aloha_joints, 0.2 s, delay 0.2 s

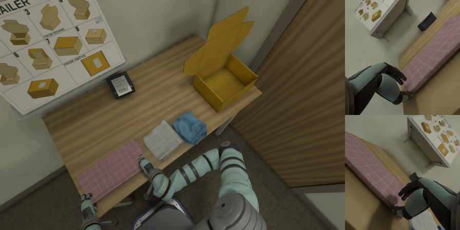R joints 30 47 -73 127 8 -99 120, 378 -135 28, 34 0 -94, 94 0 34, 27, tips 13 19 104, 18 59 105, 4 57 105. L joints 58 47 -103 127 23 -111 150, 381 129 29, 34 0 -94, -94 1 -34, 28, tips 12 -19 104, 18 -61 106, 4 -59 105. Torso joints 266. Base. Camera 196 -133 897, 32 -28 -91, -60 -80 3
[1.021, 0.816, -1.795, 2.216, 0.394, -1.933, 2.622, 0.35, 0.012, -0.019, 0.104, 0.018, -0.061, 0.106, 0.004, -0.059, 0.105, 0.516, 0.813, -1.270, 2.224, 0.137, -1.731, 2.086, 0.34, 0.013, 0.019, 0.104, 0.018, 0.059, 0.105, 0.004, 0.057, 0.105, 0.266, 0.000, 0.000, 0.000]

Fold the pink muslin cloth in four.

[1.006, 0.819, -1.790, 2.236, 0.394, -1.958, 2.623, 0.41, 0.012, -0.016, 0.104, 0.018, -0.063, 0.105, 0.003, -0.061, 0.105, 0.501, 0.810, -1.268, 2.243, 0.134, -1.751, 2.085, 0.40, 0.013, 0.016, 0.104, 0.018, 0.062, 0.106, 0.003, 0.061, 0.106, 0.266, 0.000, 0.000, 0.000]
